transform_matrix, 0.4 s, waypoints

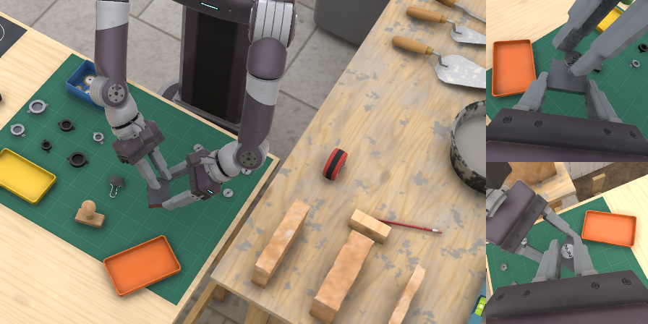R 571 162 164, 19 62 -76, 95 -30 0, 23. L 559 180 107, 41 -65 -64, -84 -54 0, 60. Camera 1377 569 1661, -52 -15 -84, -41 90 10
right matrix: 0.227 0.954 0.194 0.571 0.722 -0.299 0.623 0.162 0.653 -0.001 -0.757 0.164; gripper: 0.023
left matrix: 0.348 -0.842 0.411 0.559 -0.538 -0.539 -0.648 0.180 0.767 0.004 -0.641 0.107; gripper: 0.060

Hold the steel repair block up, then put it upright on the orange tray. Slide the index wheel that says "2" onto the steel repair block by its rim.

right matrix: 0.228 0.954 0.194 0.570 0.723 -0.299 0.623 0.161 0.652 -0.002 -0.758 0.162; gripper: 0.014
left matrix: 0.346 -0.842 0.414 0.559 -0.535 -0.539 -0.651 0.180 0.771 0.004 -0.637 0.109; gripper: 0.050
